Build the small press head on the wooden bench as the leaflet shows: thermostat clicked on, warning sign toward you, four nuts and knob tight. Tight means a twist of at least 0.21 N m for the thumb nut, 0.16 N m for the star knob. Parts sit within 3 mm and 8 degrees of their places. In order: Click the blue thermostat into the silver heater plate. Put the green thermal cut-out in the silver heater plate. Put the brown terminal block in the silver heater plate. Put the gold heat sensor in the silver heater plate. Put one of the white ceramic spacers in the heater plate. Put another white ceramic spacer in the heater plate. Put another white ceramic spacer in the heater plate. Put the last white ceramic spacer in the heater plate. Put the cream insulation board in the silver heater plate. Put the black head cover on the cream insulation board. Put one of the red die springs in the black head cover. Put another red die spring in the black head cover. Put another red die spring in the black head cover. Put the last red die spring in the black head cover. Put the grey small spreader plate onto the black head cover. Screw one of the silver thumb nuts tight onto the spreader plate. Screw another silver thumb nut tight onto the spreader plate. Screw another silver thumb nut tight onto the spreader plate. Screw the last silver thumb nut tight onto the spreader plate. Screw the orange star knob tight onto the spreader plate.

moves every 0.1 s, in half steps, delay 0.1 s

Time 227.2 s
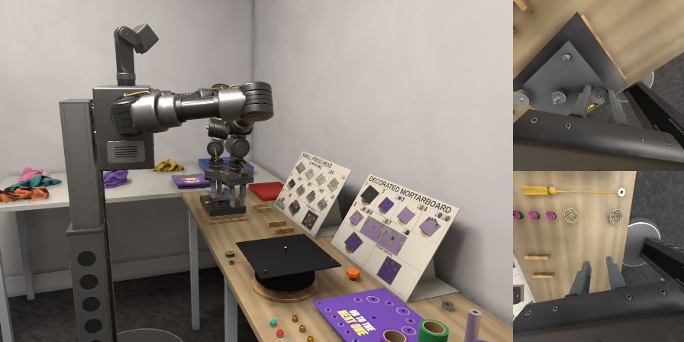C513 R491615590500600500417500444029e507519538 L464629658500600500432500427028e465523708

L496502503500620500500
L496502503500620500500e502490492
L496502503500622500500
L496502503500622500500
L497502501500622500500
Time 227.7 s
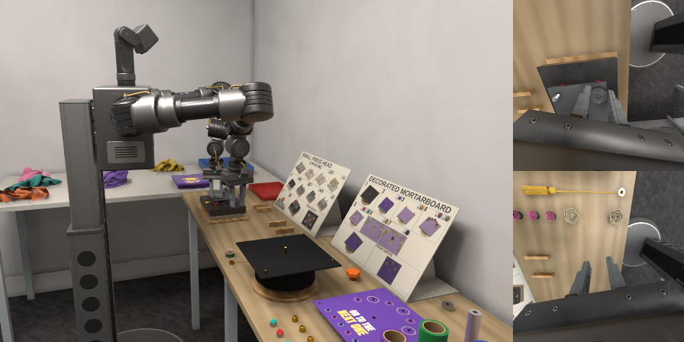C513 R491615589500600500417500444029e507519538 L464629658500600500402500520028e465521707

L499502502500612500515e503488488
L499502502500576500509
hold
hold
hold
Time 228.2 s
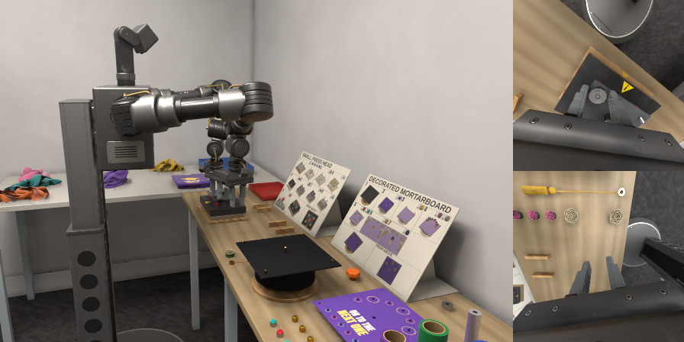C513 R491615590500600500417500444029e507519538 L464629658500600500434500575037e465520705

hold
L500498500500456500500
L500498500500410500500
L498500499500384500500
L498500499500382500500e499510502
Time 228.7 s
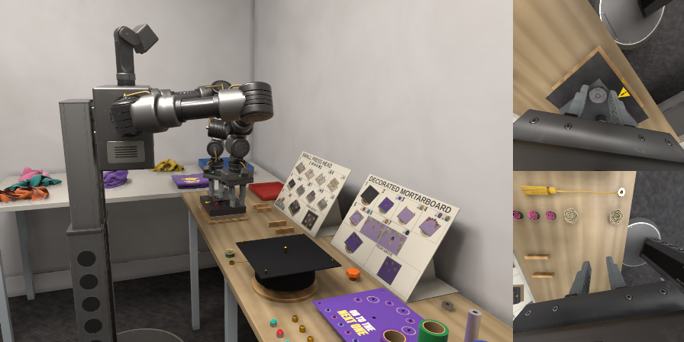C513 R491615590500600500417500444029e507519538 L464629658500600500407500536037e465521707

L500500500500382500500
L500500500500384500500
L500500500500382500500
L500500500500382500500e499508502
L499500502502380501500
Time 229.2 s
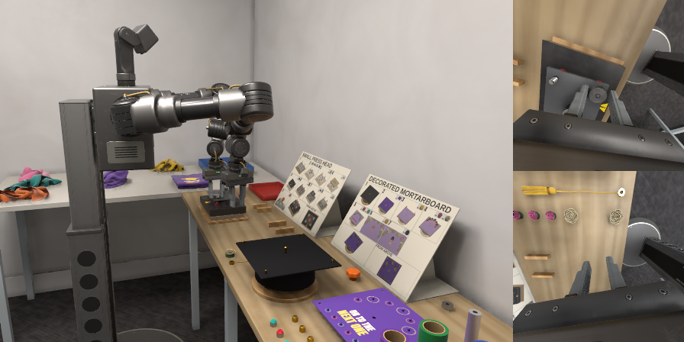C513 R491615590500600500417500444029e507519538 L464629658500600500420500440037e465524708

L500500500500382500500
L498500499500384500500
L500500500500382500500e499504502
L499500502500382500500
L500498500500382500500
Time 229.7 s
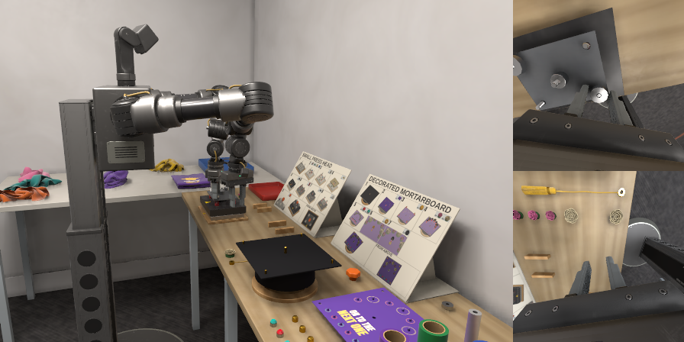C513 R491615590500600500417500444029e507519538 L464629659500600500508500400037e464525709

L498498499500382500500
L500500500500382500500
L500500500500382500500e499508502
L500500500500380500500
L500500500500382500500
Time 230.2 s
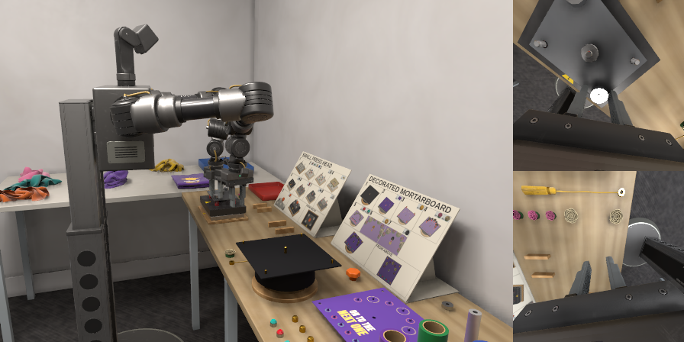C513 R491615590500600500417500444029e507519538 L464629659500600500588499453037e464528711

L500500500500380500500
Re500502500 L500500500500382500500e500506500
L500500500500384500500
L500500500500384500500
L500498500500388500463
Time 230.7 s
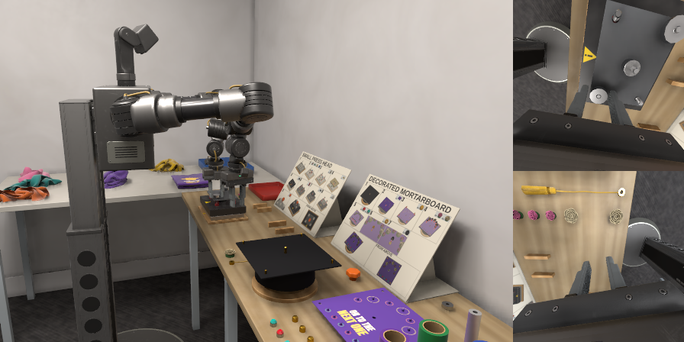C513 R491615590500600500417500444029e507519538 L464629659501600500587499550037e463531712

L500500500499428502500
L498500499499468502500
L498500499500494500500
hold
hold
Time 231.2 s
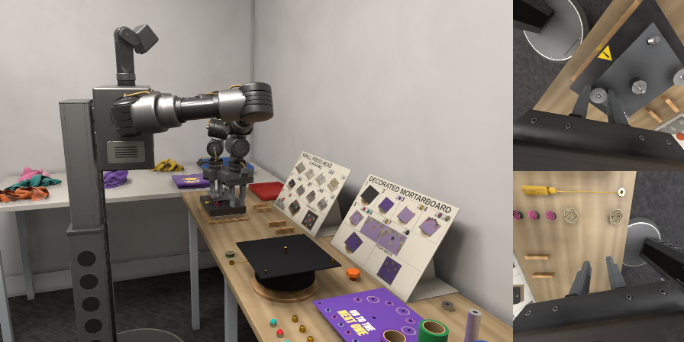C513 R491615590500600500417500444029e507519538 L464629659500600500566500575028e463532712

hold
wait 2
L500500500500546500500e502492496
L500500500500590500500
L498500499500616500500
L498500499500620500500e503488495
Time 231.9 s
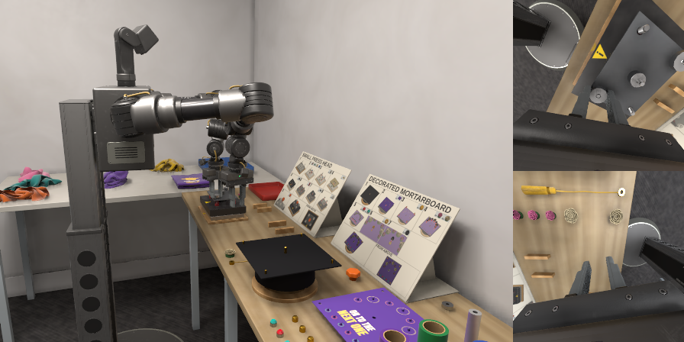C513 R491615590500600500417500444029e507519538 L464629659500600500589500545028e463530712

L498500499500620500500
L498500499500620500500
L498500499500618500500
L498500499500618500500e503488495
L498500499500620500500
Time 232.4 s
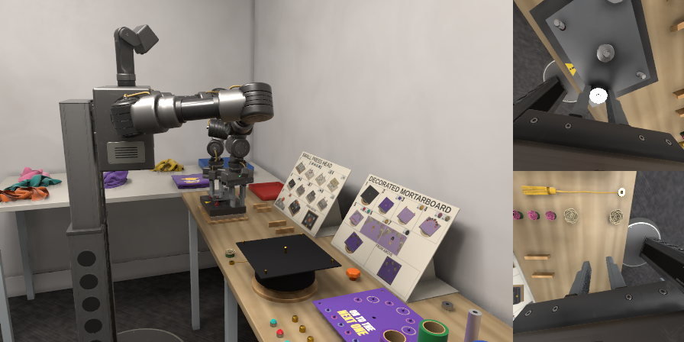C513 R491615590500600500417500444029e507519538 L464629659500600500586500449028e464528711

L496502498500620500500
L496502500500620500500
L496502500500618500500e503486495
L496502500500620500500
L496502500500620500500
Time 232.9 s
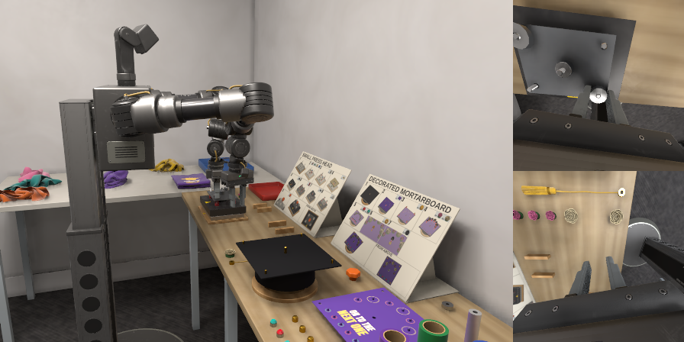C513 R491615590500600500417500444029e507519538 L464629658500600500501500400028e464525709

L496502500500618500500
L497502501500618500500e503488495
L496502503502620501500
L496502503502620501500
L496502503502620501500
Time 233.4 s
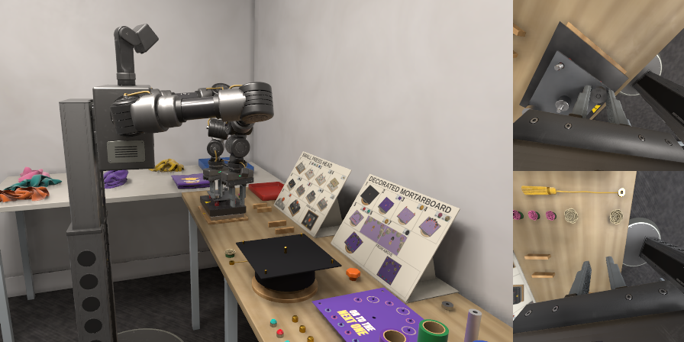C513 R491615589500600500417500444029e507519538 L464629658500600500416500446028e465523707

L496502503500620500500
L496502503500620500500e503486490
L496502503500620500500
L498502504500618500500
L498502504500618500500
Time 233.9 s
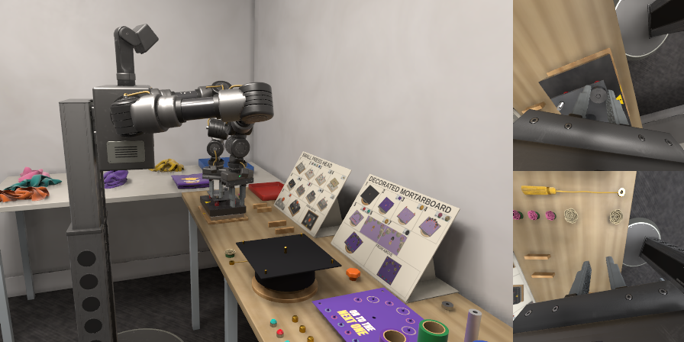C513 R491615589500600500417500444029e507519538 L464629658500600500410500543028e465520706

L499502502500620500500
L499502502500612500514
L499502502500574500509
L499502502500532500500e502492492
hold
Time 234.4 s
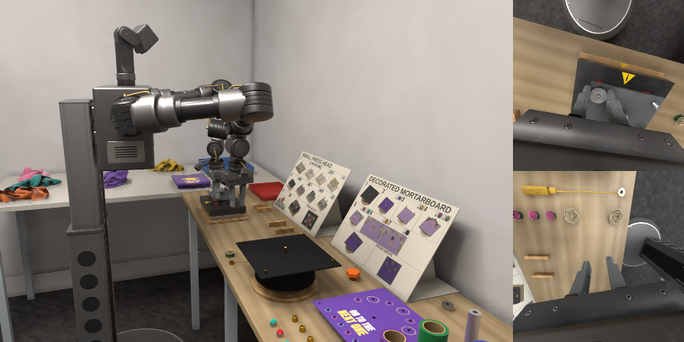C513 R491615590500600500417500444029e507519538 L464629658500600500471500596037e466519705

hold
hold
L500498500500454500500
L500498500500408500500
L500500500500382500500
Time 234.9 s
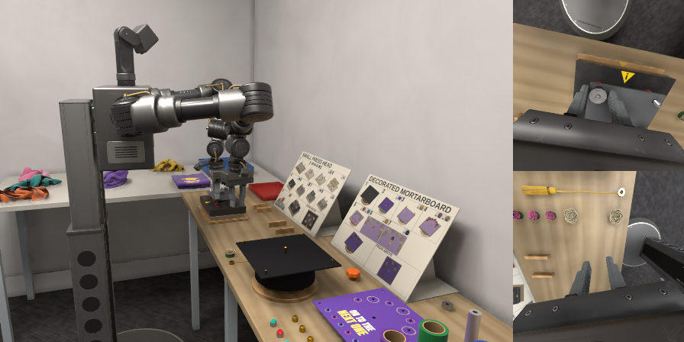C513 R491615590500600500417500444029e507519538 L464629658500600500454500589037e465519705

L500500500501380498500
L500500500500378500500e499508502
L498500499500378500500
L500500500500378500500
L500500500500380500500
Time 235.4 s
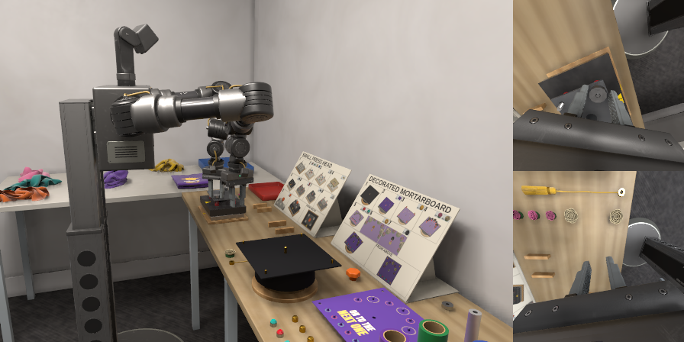C513 R491615590500600500417500444029e507519538 L464629658500600500400500507037e465522707

L502500501500378500500
L500500500500378500500e499506502
L498500499500380500500
L498500499500380500500
L498500499500380500500
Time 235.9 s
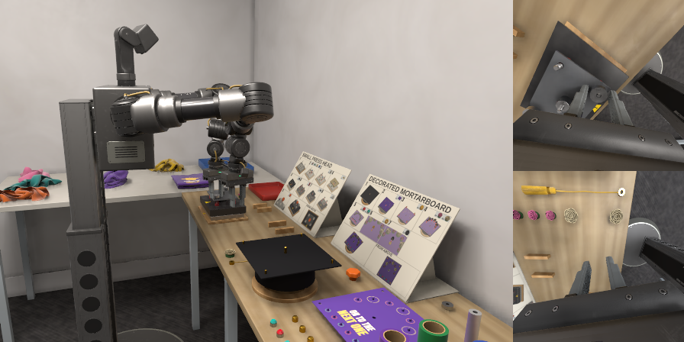C513 R491615590500600500417500444029e507519538 L464629658500600500443500418037e464525709

L500500500500378500500
L499500502502380501500e500508500
L500500500500378500500
L500500500500380500500
L500500500500378500500e498510504
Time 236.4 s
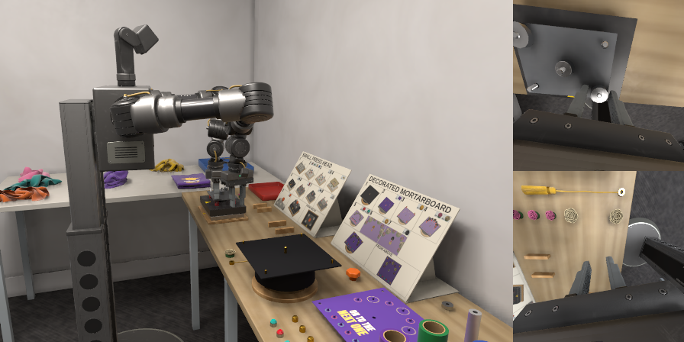C513 R491615590500600500417500444029e507519538 L464629658500600500541500409037e464528710

L500500500500378500500
L500500500500380500500
Re501500498 L500500500500380500500e499506502
L500500500500380500500
L500500500500380500500
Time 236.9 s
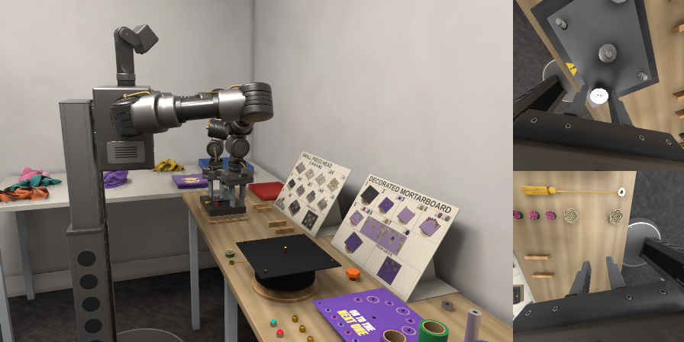C513 R491615590500600500417500444029e507519538 L464629659500600500599500489037e464529711

L498500499500380500500
L500500500500378500500e502508501
L500500500500386500463
L500500500500426500500
L500500500500468500500
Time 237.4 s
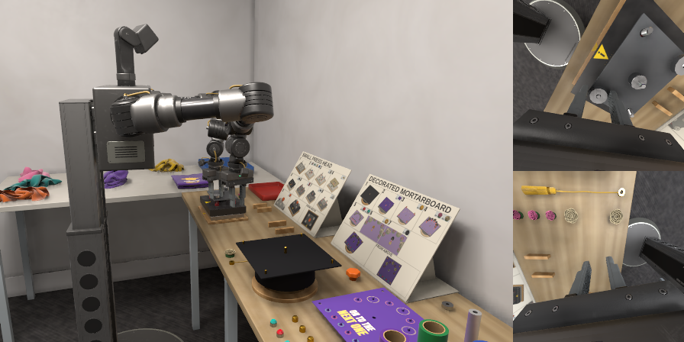C513 R491615590500600500417500444029e507519538 L464629659500600500564500577029e463532712

hold
hold
hold
L500500500500546500500
L500500500500592500500e504490497
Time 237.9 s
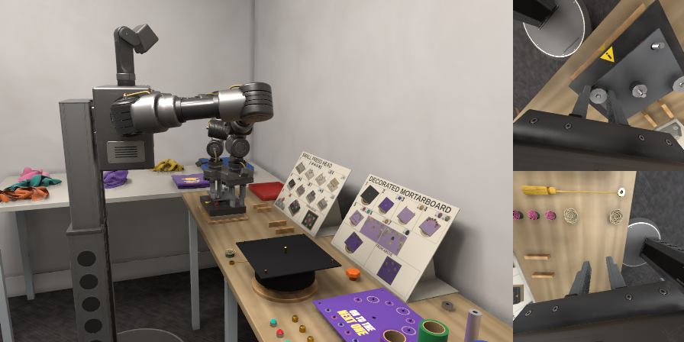C513 R491615590500600500417500444029e507519538 L464629659500600500566500575028e463532712

L500500500500618500500
L498500499500620500500
L498500499500620500500e502490496
L498500499500622500500
L498500499500620500500
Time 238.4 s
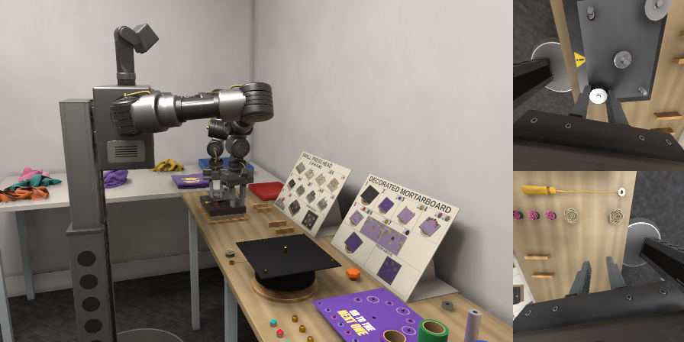C513 R491616590500600500417500444029e507519538 L464629659500600500599500483028e464529711

L498500499500620500500e503488495
L496500498500620500500
L496500498500622500500
L496500500500622500500
L496500500500620500500e503488490
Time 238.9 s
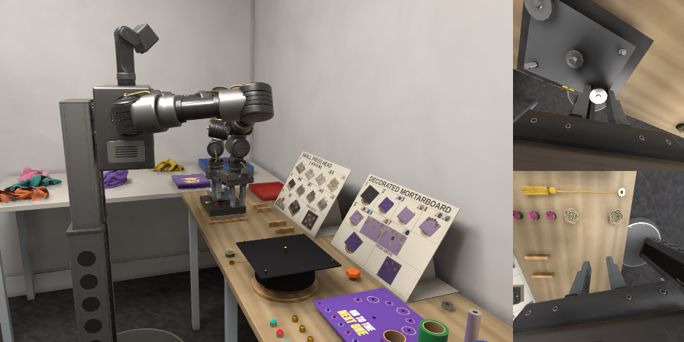C513 R491616590500600500417500444029e507519538 L464629658500600500536499407028e464527710

L496500500500620500500
L496500500500622500500
L496500500502622501500
L495500502502620501500e504488491
L496500503500620500500
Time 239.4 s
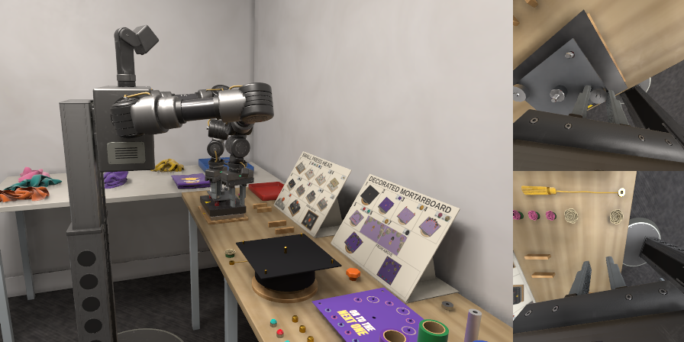C513 R491615590500600500417500444029e507519538 L464629658500600500439500420028e465525708

L496500503500622500500
L496500503500620500500e503488490
L496500503502620501500
L496500503501620498500
L496500503501622498500
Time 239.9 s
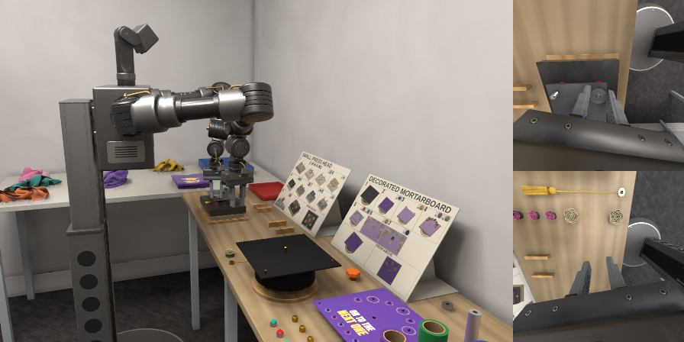C513 R491615589500600500417500444029e507519538 L464629658500600500401500511028e465522706

L498500504500622500500e502488492
L498500504500620500500
L498500504500622500500
L499500502500614500515
L499500502500574500509
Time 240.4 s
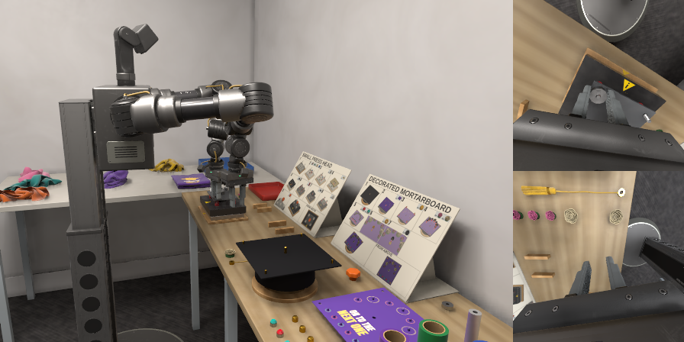C513 R491615589500600500417500444029e507519538 L464629658500600500458500591028e466520705

L499500502501532498500
hold
L500500500500500500500
hold
hold
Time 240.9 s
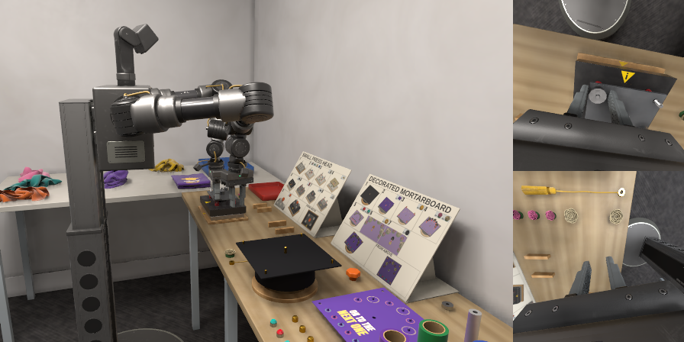C513 R491615590500600500417500444029e507519538 L464629659500600500471500596037e466520705

hold
L500500500500456500500e500498500
L500498500500410500500
L500498500500384500500
L500500500500382500500
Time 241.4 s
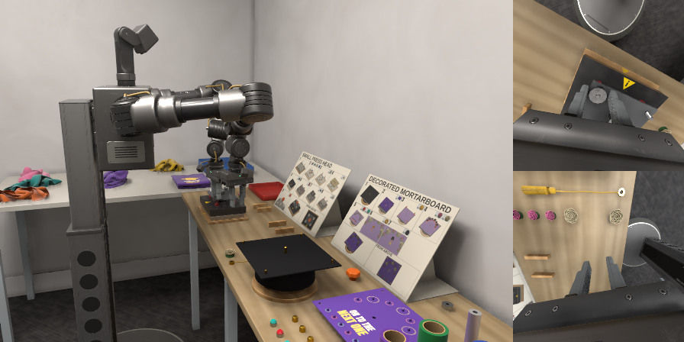C513 R491615589500600500417500444029e507519538 L464629659500600500430500571037e465520706

L498502499500384500500e499508506
L498500499500384500500
L500498500500382500500
L500500500500382500500
L500500500500382500500e499508502
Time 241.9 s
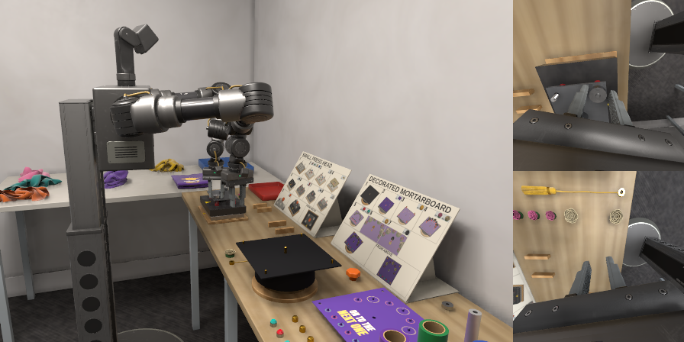C513 R491615589500600500417500444029e507519538 L464629659500600500402500479037e465523708

L500500500500382500500
L500500500500382500500
L498500499500380500500
L500500500500382500500e499508502
L500500500500382500500
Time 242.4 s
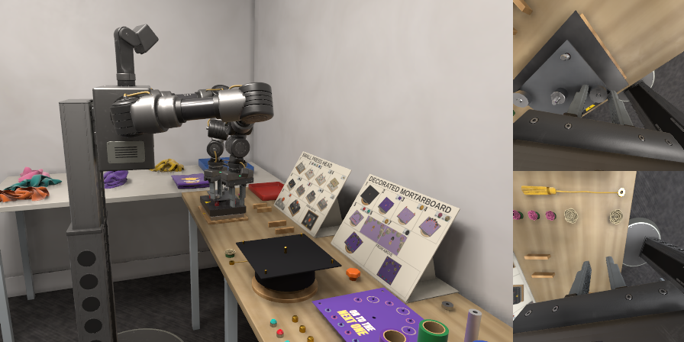C513 R491615590500600500417500444029e507519538 L464629658500600500466500406037e464526709

L500500500500382500500
L498500499500382500500
L500500500500382500500e499508502
L499500502500382500500
L500500500500382500500
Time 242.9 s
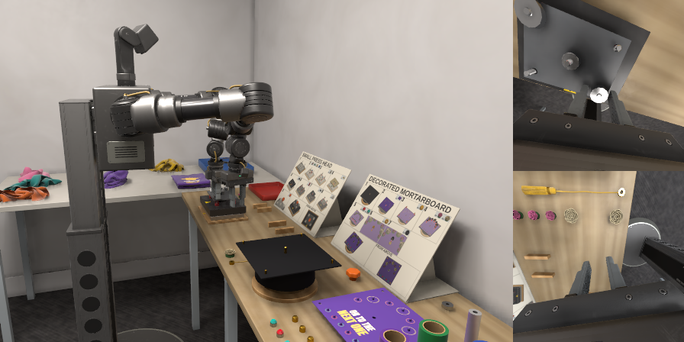C513 R491615590500600500417500444029e507519538 L464629659500600500561500421037e464528710

L500500500500382500500
Re500498500 L500500500500382500500e499506502
L500500500500384500500
L500500500500384500500
L500500500500390500463
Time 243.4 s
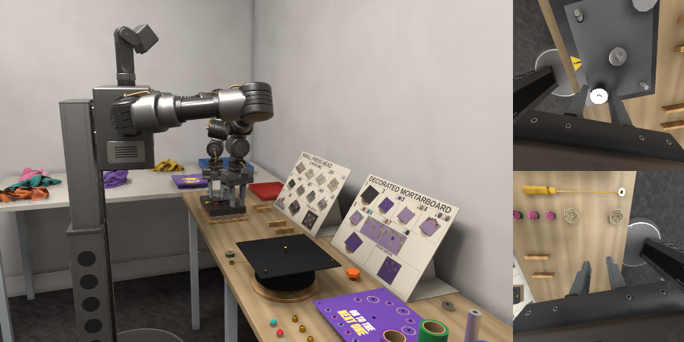C513 R491615590500600500417500444029e507519538 L464629659500600500600500509037e463530711

L500500500500426500500
hold
hold
L500500500500500500500
hold
hold
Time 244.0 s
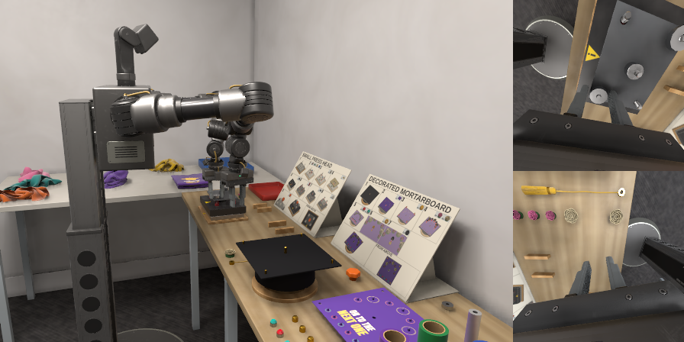C513 R491615590500600500417500444029e507519538 L464629659500600500591500541037e463532712

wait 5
L497500501
hold
hold
Re500498500 L497500501500546500500e502490496
L497500501500590500500
L497500501500618500500
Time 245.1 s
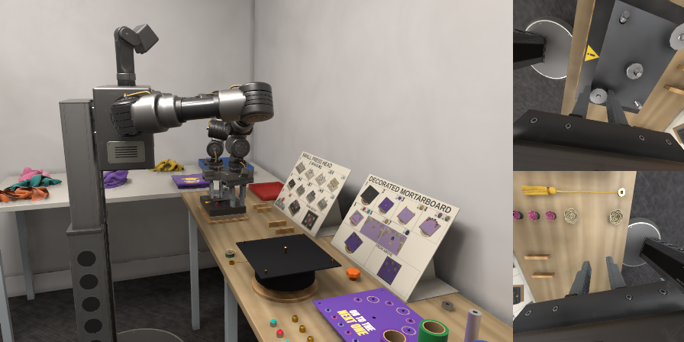C513 R491615590500600500417500444029e507519538 L464630659501600500597499524028e463530712

L497500501500622500500
L496500500500622500500e503486495
L496500500500620500500
L496500500502620501500
L496500500502622501500
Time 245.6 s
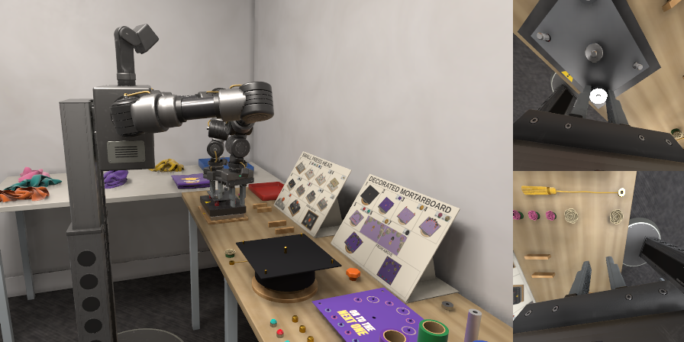C513 R491615590500600500417500444029e507519538 L464630659500600499571499430028e464528710

L496500500500622500500e503486495
L495500502500624500500
L495500502500624500500
L495500502502622501500
L495500502502622501500
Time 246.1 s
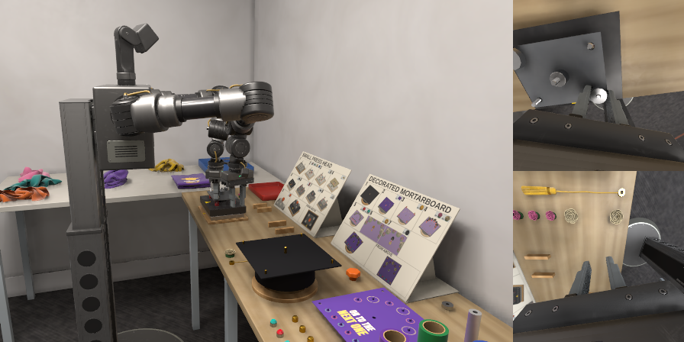C513 R491616589500600500417500444029e507519538 L464630658500600499477500403028e464526709

L495500502502620501500e504486493
L495500502502622501500
L496500503502622501500
L496500503502624501500e503488488
L496500503500622500500
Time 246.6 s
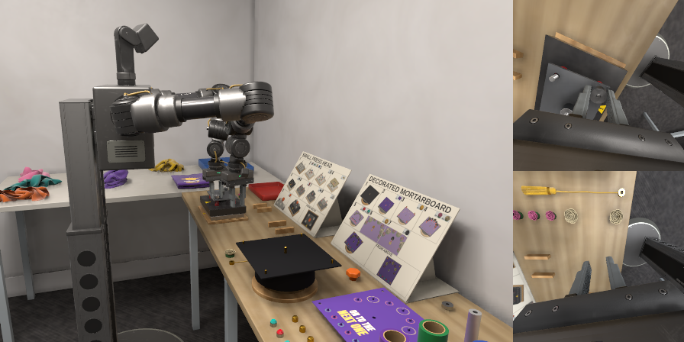C513 R491615589500600500417500444029e507519538 L464630658500600500405500468028e465523707

L496500503500622500500
L496500503502614501500
L496500503500576500500e502490492
L496500503500536500500
hold
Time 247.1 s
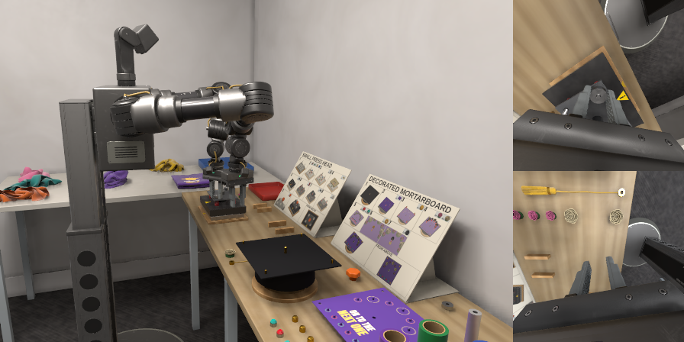C513 R491615590500600500417500444029e507519538 L464630658500600500413500549028e465521706

hold
hold
L496500503502546501500
L496500503502588501500
L496500503500614500500
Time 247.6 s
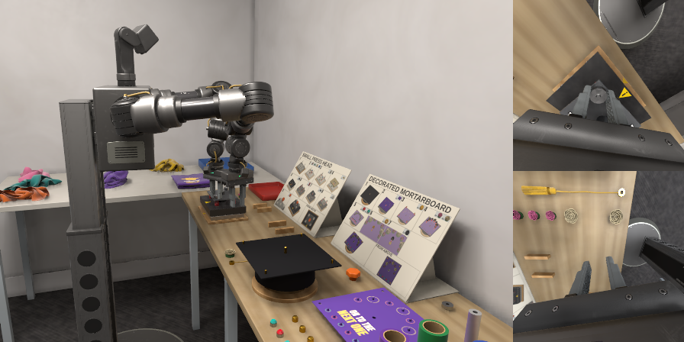C513 R491615589500600500417500444029e507519538 L464630658500600500429500570028e465521705

L496500503500610500500
L496500503500574500500e502490492
L496500503502534501500
hold
hold
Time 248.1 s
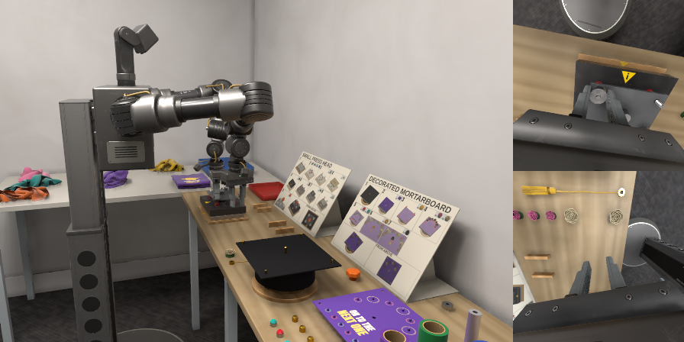C513 R491615589500600500417500444029e507519538 L464630658500600500472500596028e466519704

hold
L498500504500504500514
L498500504500504500511
hold
hold
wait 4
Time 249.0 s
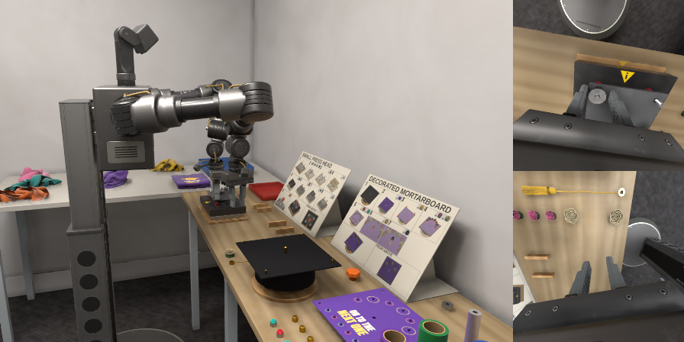C513 R491615590500600500417500444029e507519538 L464630659500600500474500596039e466519705

hold
hold
L499474502500498500500
L498446508502492501500
L498428537500466500500
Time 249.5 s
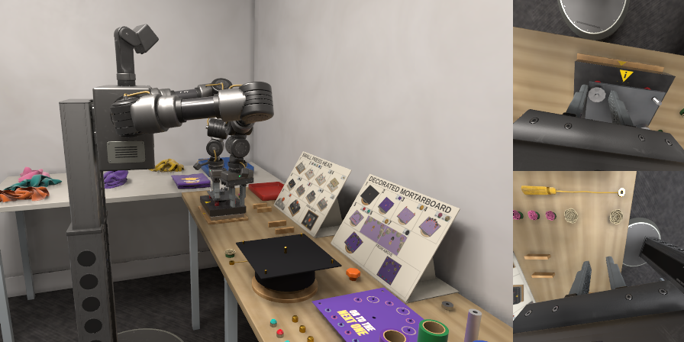C513 R491615590500600500417500444029e507519538 L464625659500600500472500596039e465515705

L495432569500438500505
L494454595500418500500e434480608
L495478606500410500500
L495498611499406502500e423530612
L496508609500404500500e420534601
